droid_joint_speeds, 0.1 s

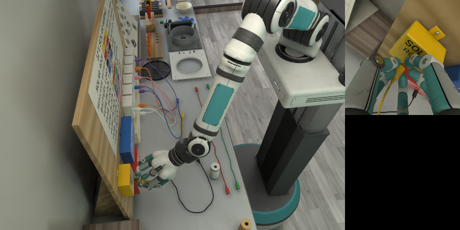R joints -39 53 98 57 -31 77, 675 361 261, 78 9 -62, -8 -97 -24, 22, tips 0 -19 147, 18 -6 147, 11 15 147, -11 16 147, -19 -7 147. Torso joints 922. Base. Camera 561 767 1059, -1 -65 -76, -100 8 -5

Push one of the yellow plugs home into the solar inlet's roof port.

[0.03, 0.04, -0.09, 0.03, 0.04, -0.07, 0.87, 0.000, 0.000, 0.000, 0.000, 0.000, 0.000, 0.000, 0.000, 0.000, 0.000, 0.000, 0.000, 0.000, 0.000, 0.000, 0.000, 0.000, 0.000, 0.00]
